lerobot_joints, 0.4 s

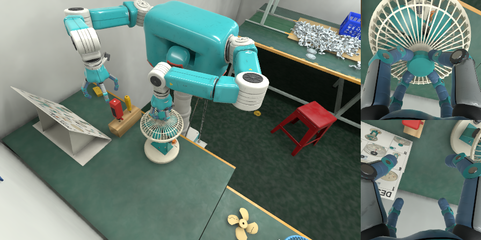R joints 91 36 -63 82 94 -102 0, 494 -103 370, 0 0 -100, 43 90 0, 89, tips 0 -51 123, 52 0 123, 0 51 123, -51 0 123. L joints 92 46 -80 110 99 -83 56, 392 115 286, -3 0 -100, -90 43 3, 33, tips 0 23 122, 23 0 122, 0 -23 122, -23 0 122. Torso joints 548. Base. Camera 810 422 901, -56 -29 -78, -54 84 8
{"right_j1.pos": 90.8, "right_j2.pos": 36.2, "right_j3.pos": -62.7, "right_j4.pos": 81.6, "right_j5.pos": 94.0, "right_j6.pos": -101.8, "right_j7.pos": -0.2, "right_grip.pos": 71, "right_thumb_x.pos": 0.0, "right_thumb_y.pos": -51.4, "right_thumb_z.pos": 123.0, "right_index_x.pos": 51.6, "right_index_y.pos": 0.0, "right_index_z.pos": 123.0, "right_middle_x.pos": 0.0, "right_middle_y.pos": 51.3, "right_middle_z.pos": 122.8, "right_ring_x.pos": -51.3, "right_ring_y.pos": 0.0, "right_ring_z.pos": 122.9, "left_j1.pos": 91.9, "left_j2.pos": 46.1, "left_j3.pos": -80.3, "left_j4.pos": 110.3, "left_j5.pos": 99.0, "left_j6.pos": -82.8, "left_j7.pos": 56.4, "left_grip.pos": 26, "left_thumb_x.pos": 0.0, "left_thumb_y.pos": 22.8, "left_thumb_z.pos": 122.0, "left_index_x.pos": 23.2, "left_index_y.pos": 0.0, "left_index_z.pos": 121.8, "left_middle_x.pos": 0.0, "left_middle_y.pos": -23.5, "left_middle_z.pos": 121.9, "left_ring_x.pos": -23.3, "left_ring_y.pos": 0.0, "left_ring_z.pos": 121.8, "t1.pos": 547.8, "forward.pos": 0.0, "left.pos": 0.0, "turn_left.pos": 0.0}

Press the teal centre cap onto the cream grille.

{"right_j1.pos": 90.8, "right_j2.pos": 36.2, "right_j3.pos": -62.7, "right_j4.pos": 81.7, "right_j5.pos": 94.0, "right_j6.pos": -101.8, "right_j7.pos": -0.2, "right_grip.pos": 71, "right_thumb_x.pos": 0.0, "right_thumb_y.pos": -51.6, "right_thumb_z.pos": 123.0, "right_index_x.pos": 52.1, "right_index_y.pos": 0.0, "right_index_z.pos": 122.9, "right_middle_x.pos": 0.0, "right_middle_y.pos": 51.7, "right_middle_z.pos": 122.6, "right_ring_x.pos": -52.2, "right_ring_y.pos": 0.0, "right_ring_z.pos": 122.8, "left_j1.pos": 90.6, "left_j2.pos": 45.7, "left_j3.pos": -81.2, "left_j4.pos": 110.5, "left_j5.pos": 97.3, "left_j6.pos": -81.7, "left_j7.pos": 56.7, "left_grip.pos": 14, "left_thumb_x.pos": 0.0, "left_thumb_y.pos": 8.0, "left_thumb_z.pos": 115.0, "left_index_x.pos": 2.3, "left_index_y.pos": 0.0, "left_index_z.pos": 111.9, "left_middle_x.pos": 0.0, "left_middle_y.pos": -1.5, "left_middle_z.pos": 111.1, "left_ring_x.pos": -1.7, "left_ring_y.pos": 0.0, "left_ring_z.pos": 110.9, "t1.pos": 547.8, "forward.pos": 0.0, "left.pos": 0.0, "turn_left.pos": 0.0}
